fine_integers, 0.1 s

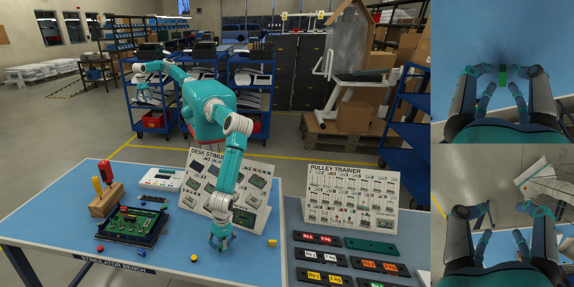R 362 -361 323, -2 0 -100, -13 99 0, 61, tips 0 -37 123, 37 0 123, 0 37 123, -37 0 123. L 175 752 20, 1 0 -100, -100 10 -1, 36, tips 0 25 123, 25 0 123, 0 -25 123, -25 0 123. Base. Camera 383 1369 800, -26 -85 -45, -95 31 -2
36205,-36116,32318,2058,-31199,-41,6070,0,-3722,12280,3747,0,12311,0,3689,12341,-3690,0,12318,17487,75155,1994,-21039,23210,-41,3627,0,2516,12328,2467,0,12315,0,-2451,12279,-2479,0,12307,0,0,0

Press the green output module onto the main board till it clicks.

36224,-36106,32313,2059,-31198,-40,6065,0,-3742,12284,3762,0,12376,0,3662,12338,-3786,0,12313,17540,75115,1929,-21039,23209,-36,3661,0,2488,12270,2552,0,12288,0,-2493,12264,-2477,0,12281,-16,2,0
